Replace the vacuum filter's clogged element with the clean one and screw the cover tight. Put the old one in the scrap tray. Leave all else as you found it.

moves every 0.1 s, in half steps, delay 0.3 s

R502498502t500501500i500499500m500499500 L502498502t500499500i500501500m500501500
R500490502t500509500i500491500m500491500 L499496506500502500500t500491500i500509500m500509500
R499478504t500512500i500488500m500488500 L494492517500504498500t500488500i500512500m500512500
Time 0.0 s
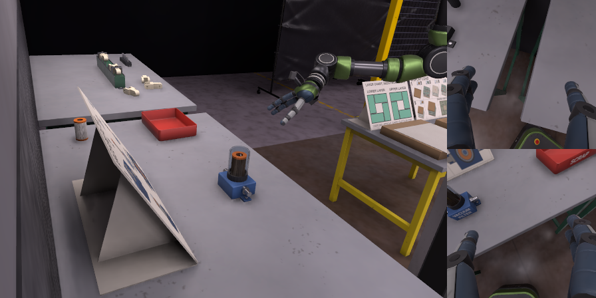C526 R554595521429569487489508599126t500425646i512574647m488574647e675543530 L617595330451579463437496578126t500575645i512426647m488426647e679543420

R493454507500502502500t500511500i500489500m500489500 L483482537501510494500t500489500i500511500m500511500
R487426510t500510499i500490499m500490499 L470472559501516490500t500489500i500511500m500511500
R476404516503504504500t500511500i500489500m500489500 L457466581502522486500t500489500i500511500m500511500
R465390521503506506500t500511500i500489500m500489500 L446464601503526481500t500489500i500511500m500511500
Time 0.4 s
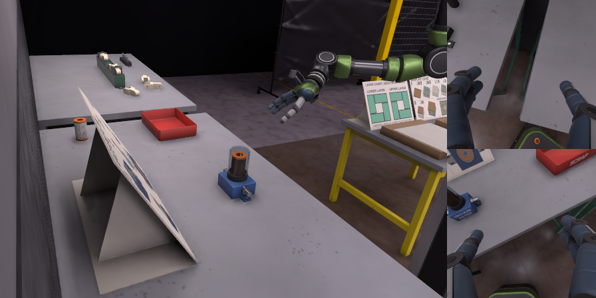C526 R553591521428568487490508599106t500438646i512561647m488561647e675543530 L615594333451580465439498579107t500563646i512439647m488439647e679543421

R450394530503508508500t500512500i500488500m500488500 L440468612503530479500t500489500i500511500m500511500
R433408540505510509500t500501500i500499500m500499500 L437476619503532477500t500497500i500502500m500502500
R416426549506512511500t500509500i500494500m500494500 L435484621503534477500t500487500i500510500m500510500
R403442557508514511500t500504500 L435488623505534477500t500499500i500501500m500501500
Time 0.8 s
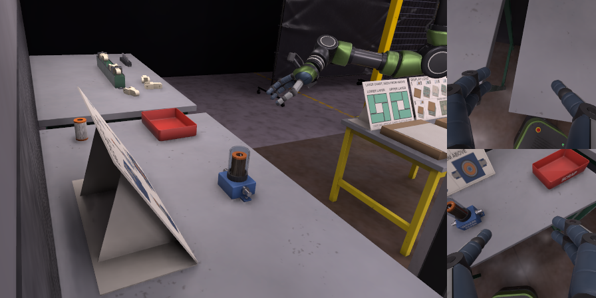C526 R547575525426567491493506600079t500451646i512547647m488547647e672543530 L607589349455585473451502587081t500549646i512452647m488452647e681543425

R401454557506514511500i500496500m500496500 L435492623505534477500t500488499i500510500m500510500
R407460554506514511500t500506500i500495500m500495500 L433492623505534477500t500502500i500499500m500499500
R426468543506512511500t500517498i500487499m500487499 L433494623505534477500
R448476532t500506499i500495499m500495499 L433494623505534477500t500505500
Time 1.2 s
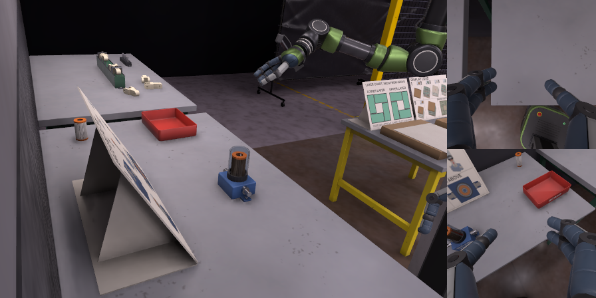C526 R531565534422562498500503600072t500455646i512544647m488544647e660543533 L596588369463591481468506595067t500541646i512458647m488458647e682543425

R470486519503506506500t500495500i500503500m500503500 L436494625505534479500
R485492510 L435494623505534479500
L436494625505534477500
L433494623505534477500
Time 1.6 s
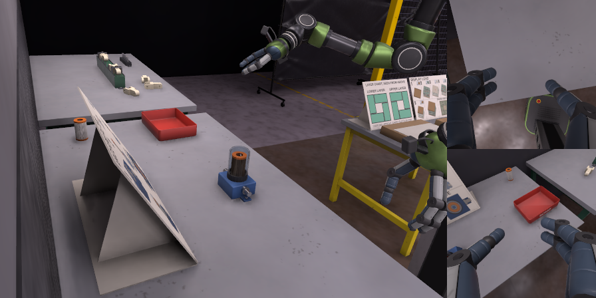C526 R523562539419559503504500600062t500461645i512540646m488540646e652542535 L586587388472595489487508599073t500546646i512455647m488455647e678543421

R502498500 L431492623505534477500
L431492623505534477500
L431492623505532477500
L433494623505532477500
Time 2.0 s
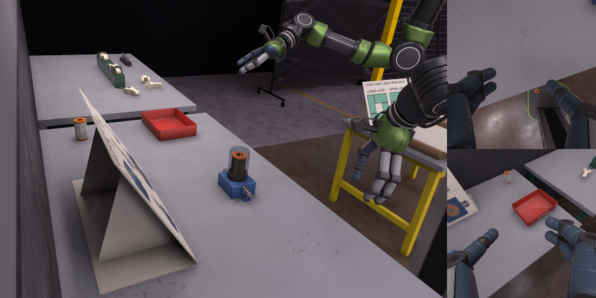C526 R522562539419559504505500600069t500456646i512543647m488543647e651542535 L575586408483598495506506600074t500546646i512455647m488455647e667542418

L440494614505530479500
L450494598504526483500
L464494572504520487500
L476496546
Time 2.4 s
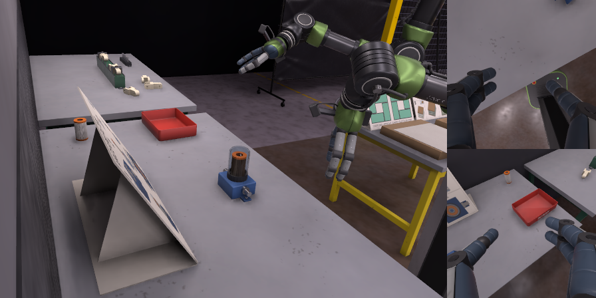C526 R522562539419559504505500600069t500456646i512543647m488543647e651542535 L565586427495600498524503597074t500546646i512455647m488455647e651539419

L489496524
L498498510502504498500
L501498504500502500500
hold
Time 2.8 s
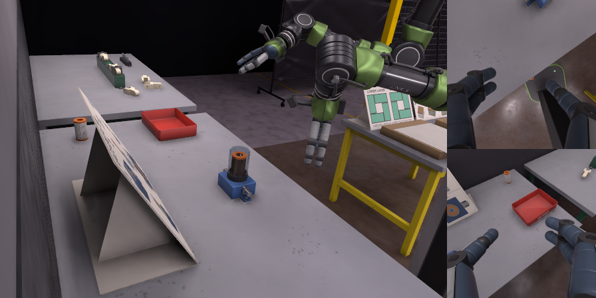C526 R522562539419559504505500600069t500456646i512543647m488543647e652542535 L561585435500600500531501595074t500546646i512455647m488455647e642536421

hold
hold
hold
hold
R504496499 L504498497
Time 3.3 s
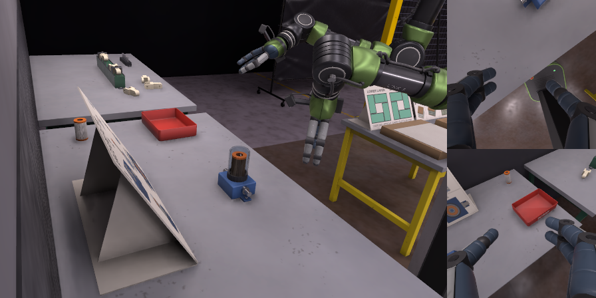C526 R522562539419559504505500600069t500456646i512543647m488543647e652542535 L561585435500600500531501595074t500546646i512455647m488455647e642535421

hold
hold
R504498499 L504498499
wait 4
B501496503
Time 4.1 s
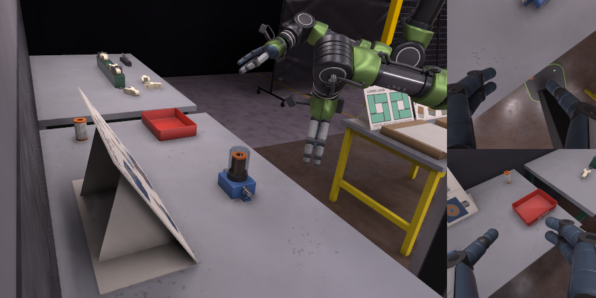C526 R522562539419559504505500600069t500456646i512543647m488543647e652542535 L561585435500600500531501595074t500546646i512455647m488455647e642535421

B503490508
B506483513
B508477518
B510470523
B512464528
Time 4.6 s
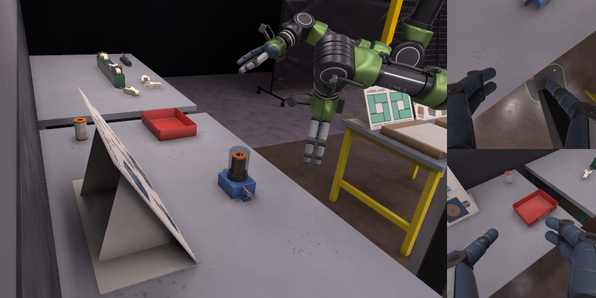C526 R520561538419559502503500600069t500456646i512543647m488543647e649542538 L561585435500600500529500596074t500546646i512455647m488455647e641535424

B514459532
B516454536
B518449540
B520445543
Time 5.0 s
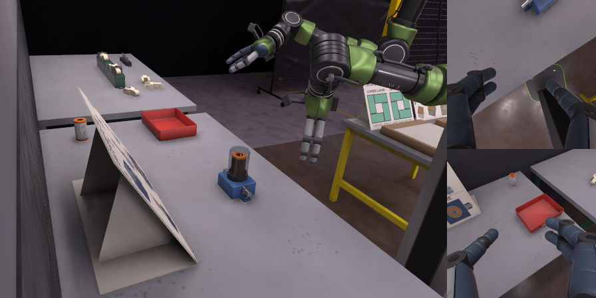C526 R508561539419559496495500600069t500456646i512543647m488543647e637542548 L557585439500600500521500598074t500546646i512455647m488455647e639535434

B521442546
B522439548
B523437550
B524435551
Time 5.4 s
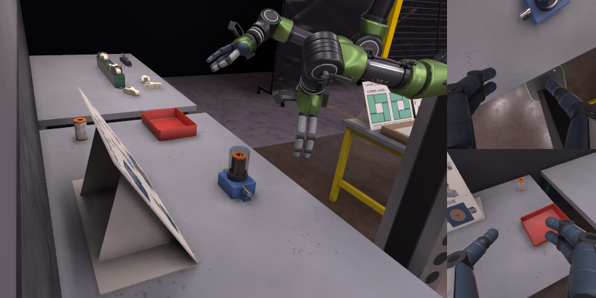C526 R493561537420559487484500599069t500456646i512543647m488543647e617542562 L553585444500600500511500599074t500546646i512455647m488455647e633535449

B524434552
B524434552
B524434551
B524435550
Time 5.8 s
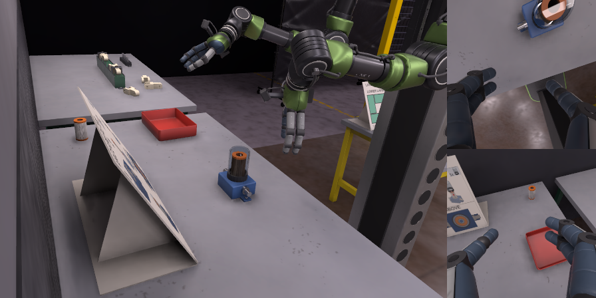C526 R472562532423559475469500595069t500456646i512543647m488543647e591542576 L545585449500600499495500600074t500546646i512455647m488455647e624535467

B523437550
B522440548
B520443545
B519447542
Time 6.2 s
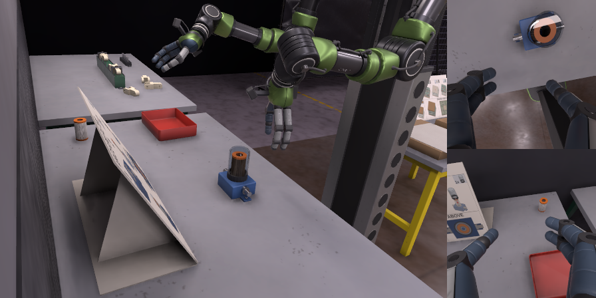C526 R452562524428559463455500589069t500456646i512543647m488543647e563542585 L537585453500600499480501598074t500546646i512455647m488455647e613535482

B518451539
B516455535
B513460531
B511466526
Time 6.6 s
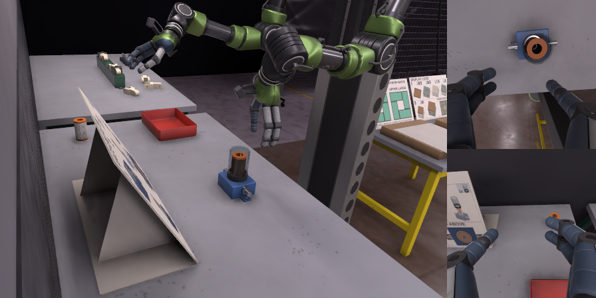C526 R436562514434559454443500582069t500456646i512543647m488543647e538542590 L530585455500600499467501594074t500546646i512455647m488455647e601535494

B509473522
B507479517
B505485512
B503491506
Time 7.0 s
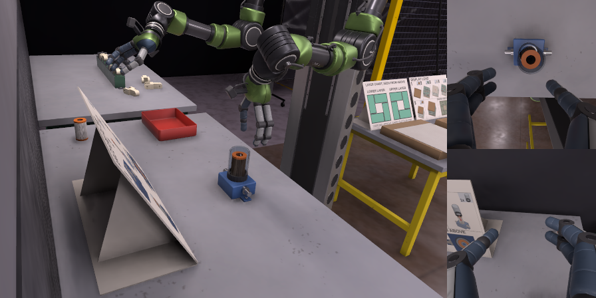C526 R425562506438559448435501576069t500456646i512543647m488543647e523542591 L524585456500600499458501591074t500546646i512455647m488455647e593536501

L504498499
hold
hold
L496508503
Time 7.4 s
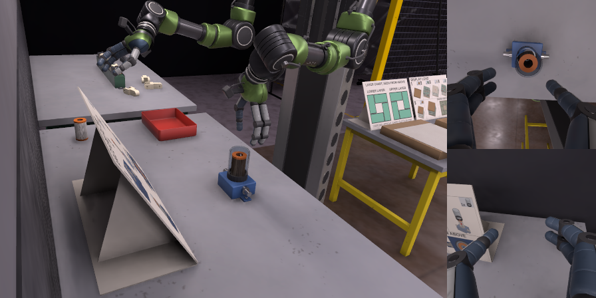C526 R423562504440559446434500575069t500456646i512543647m488543647e518542591 L523585456500600500456501590074t500546646i512455647m488455647e591536503

L489520506500502500500
L481540509500506500500
L479562509500512500500
L483582509500518500500
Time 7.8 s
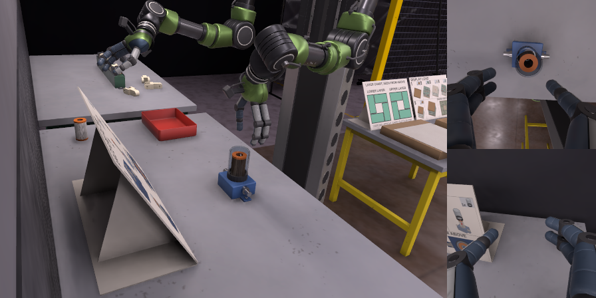C526 R423561504439559446434500575069t500456646i512543647m488543647e518542591 L523586456500600500456500590074t500546646i512455647m488455647e590535503

L491596505500524502500t500496500i500504500m500504500
L497598505500524502500t500495500
L501592504500522502500i500505500m500505500
L502572502500516500500i500502500m500502500
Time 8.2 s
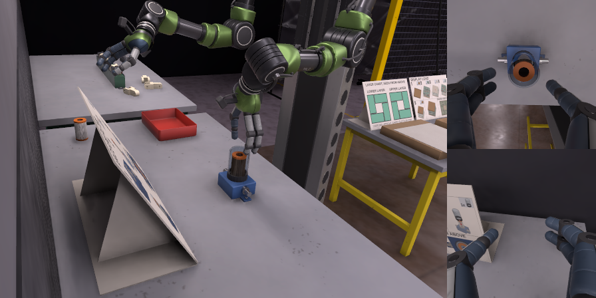C526 R423562504440559446434500575069t500456646i512543647m488543647e518542591 L519598457500600500464500593073t500545646i512455647m488455647e587534501

L502552502500510500500t500489498i500509499m500509499
L502532502t500496499i500503499m500503499
L502518502t500488498i500509499m500509499
Lt500501501i500505500m500505500
